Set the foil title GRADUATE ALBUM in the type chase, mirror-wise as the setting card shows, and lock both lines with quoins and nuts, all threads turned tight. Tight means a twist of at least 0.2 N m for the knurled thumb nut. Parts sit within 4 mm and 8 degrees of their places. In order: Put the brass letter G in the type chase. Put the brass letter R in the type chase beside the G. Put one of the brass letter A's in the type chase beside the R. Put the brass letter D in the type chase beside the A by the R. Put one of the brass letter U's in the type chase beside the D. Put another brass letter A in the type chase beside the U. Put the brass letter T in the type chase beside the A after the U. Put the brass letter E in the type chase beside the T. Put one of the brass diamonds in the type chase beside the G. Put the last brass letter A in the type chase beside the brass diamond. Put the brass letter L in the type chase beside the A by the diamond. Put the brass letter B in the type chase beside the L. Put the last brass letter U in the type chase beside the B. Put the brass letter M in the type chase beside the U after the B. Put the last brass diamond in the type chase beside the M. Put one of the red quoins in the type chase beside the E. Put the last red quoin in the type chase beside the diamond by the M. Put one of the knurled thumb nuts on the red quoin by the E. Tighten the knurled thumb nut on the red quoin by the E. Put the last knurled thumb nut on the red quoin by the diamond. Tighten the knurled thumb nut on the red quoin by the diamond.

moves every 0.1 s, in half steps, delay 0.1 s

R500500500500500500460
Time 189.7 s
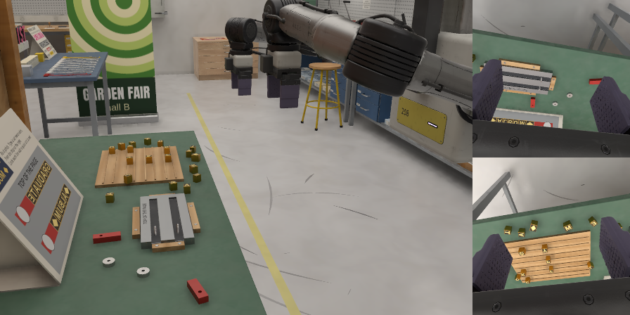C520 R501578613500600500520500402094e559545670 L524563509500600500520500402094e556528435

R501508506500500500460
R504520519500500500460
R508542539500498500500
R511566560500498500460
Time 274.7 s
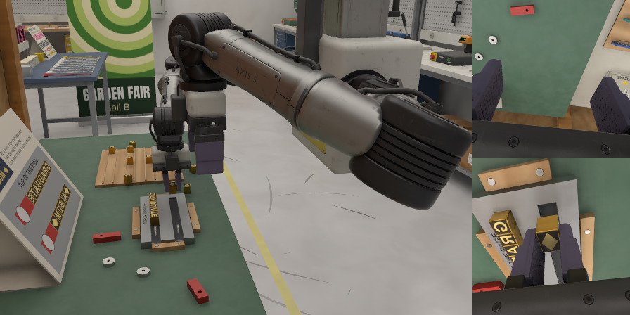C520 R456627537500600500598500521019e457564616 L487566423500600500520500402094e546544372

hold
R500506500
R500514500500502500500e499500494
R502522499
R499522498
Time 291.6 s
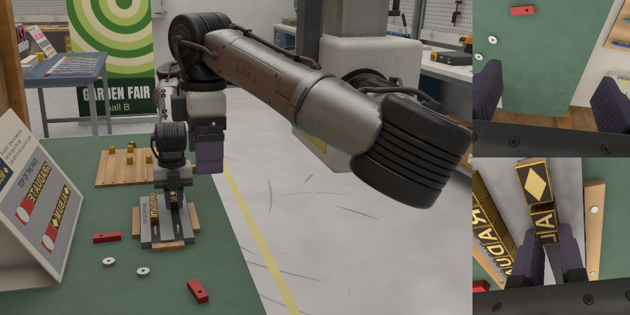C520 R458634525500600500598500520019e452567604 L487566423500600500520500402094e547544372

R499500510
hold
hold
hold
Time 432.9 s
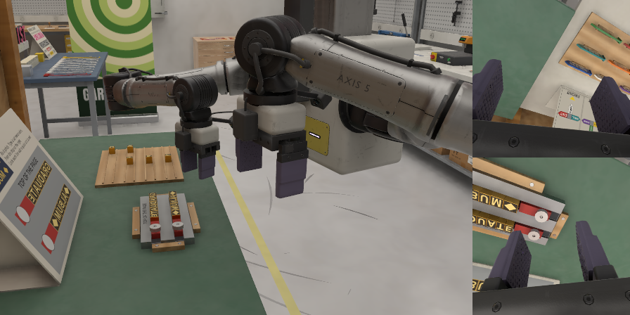C520 R478600498500600500571500430050e424566559 L510566403500600500548500412094e582544372

R504496503
R500500500500500500500
R499500498
hold
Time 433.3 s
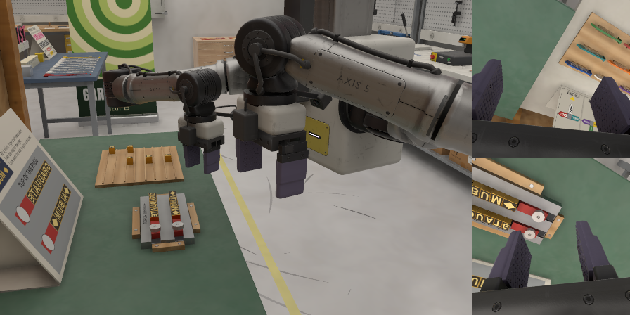C520 R479598498501600500575500434050e424564558 L511566403500600500548500412094e582544372

hold
hold
hold
hold
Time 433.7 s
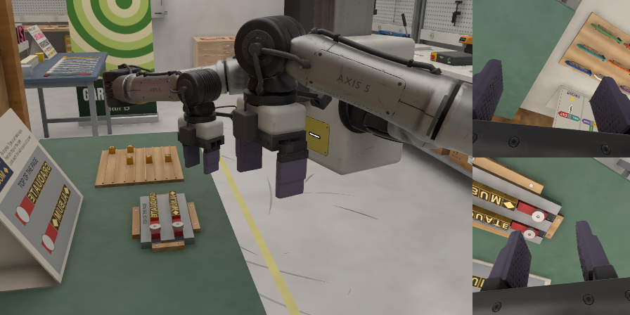C520 R479598498501600500575500433050e424564558 L511566403500600500548500412094e582544372

hold
hold
hold
hold
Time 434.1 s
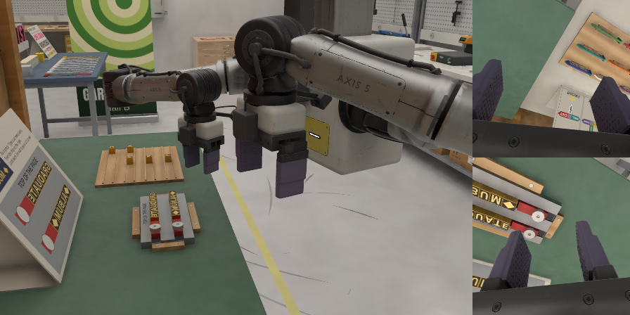C520 R479598498501600500575500433050e424564558 L511566403500600500548500412094e582544372

done
